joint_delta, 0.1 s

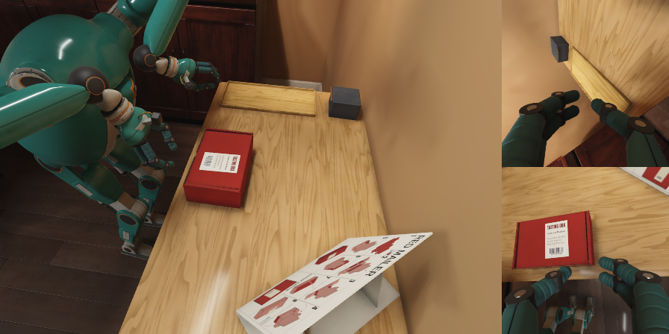R joints 89 108 -41 143 -84 68 -24, 415 -247 985, 46 17 -87, 4 -98 -17, 37, tips 0 -28 145, 12 26 147, -12 26 147. L joints 154 35 -110 135 -94 102 -32, 421 131 973, 65 54 -53, -56 -13 -82, 15, tips 0 17 146, 12 -16 147, -12 -16 146. Torso joints 387. Base. Camera 704 -713 1499, -11 67 -73, 98 19 3

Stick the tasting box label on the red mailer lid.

done
